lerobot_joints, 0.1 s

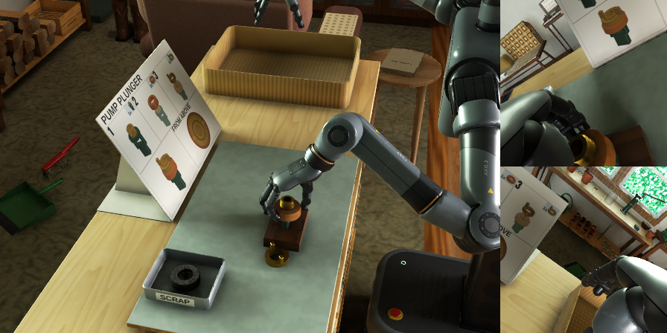R joints 89 51 -48 89 -112 96 -129, 582 -45 289, 0 0 -100, 100 0 0, 96, tips 17 -13 122, 29 106 123, 6 107 125, -18 107 121. L joints -18 49 29 135 43 -91 34, 419 476 89, -1 0 -100, -92 -40 1, 53, tips 16 -12 123, 27 -82 125, 6 -82 124, -15 -75 121. Torso joints 553. Base. Camera 172 1510 966, 25 -77 -59, -95 -30 -1
{"right_j1.pos": 89.1, "right_j2.pos": 51.0, "right_j3.pos": -47.9, "right_j4.pos": 89.2, "right_j5.pos": -112.4, "right_j6.pos": 95.7, "right_j7.pos": -128.7, "right_grip.pos": 100, "right_thumb_x.pos": 16.8, "right_thumb_y.pos": -12.7, "right_thumb_z.pos": 121.9, "right_index_x.pos": 29.1, "right_index_y.pos": 106.0, "right_index_z.pos": 123.5, "right_middle_x.pos": 5.6, "right_middle_y.pos": 107.0, "right_middle_z.pos": 124.6, "right_ring_x.pos": -18.0, "right_ring_y.pos": 106.8, "right_ring_z.pos": 121.1, "left_j1.pos": -17.5, "left_j2.pos": 49.3, "left_j3.pos": 29.0, "left_j4.pos": 134.6, "left_j5.pos": 42.6, "left_j6.pos": -90.7, "left_j7.pos": 33.6, "left_grip.pos": 56, "left_thumb_x.pos": 16.5, "left_thumb_y.pos": -12.0, "left_thumb_z.pos": 123.4, "left_index_x.pos": 26.8, "left_index_y.pos": -82.0, "left_index_z.pos": 124.6, "left_middle_x.pos": 5.6, "left_middle_y.pos": -81.9, "left_middle_z.pos": 124.5, "left_ring_x.pos": -15.1, "left_ring_y.pos": -75.0, "left_ring_z.pos": 121.4, "t1.pos": 552.9, "forward.pos": 0.0, "left.pos": 0.0, "turn_left.pos": 0.0}

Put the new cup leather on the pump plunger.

{"right_j1.pos": 89.1, "right_j2.pos": 51.0, "right_j3.pos": -47.9, "right_j4.pos": 89.1, "right_j5.pos": -112.4, "right_j6.pos": 95.7, "right_j7.pos": -128.7, "right_grip.pos": 100, "right_thumb_x.pos": 16.8, "right_thumb_y.pos": -12.7, "right_thumb_z.pos": 121.9, "right_index_x.pos": 29.1, "right_index_y.pos": 105.9, "right_index_z.pos": 123.5, "right_middle_x.pos": 5.6, "right_middle_y.pos": 107.0, "right_middle_z.pos": 124.6, "right_ring_x.pos": -18.0, "right_ring_y.pos": 106.8, "right_ring_z.pos": 121.1, "left_j1.pos": -17.5, "left_j2.pos": 49.3, "left_j3.pos": 28.9, "left_j4.pos": 134.6, "left_j5.pos": 42.6, "left_j6.pos": -90.7, "left_j7.pos": 33.6, "left_grip.pos": 57, "left_thumb_x.pos": 16.6, "left_thumb_y.pos": -10.7, "left_thumb_z.pos": 123.4, "left_index_x.pos": 26.8, "left_index_y.pos": -83.1, "left_index_z.pos": 124.6, "left_middle_x.pos": 5.6, "left_middle_y.pos": -82.9, "left_middle_z.pos": 124.4, "left_ring_x.pos": -15.2, "left_ring_y.pos": -75.9, "left_ring_z.pos": 121.4, "t1.pos": 552.8, "forward.pos": 0.0, "left.pos": 0.0, "turn_left.pos": 0.0}
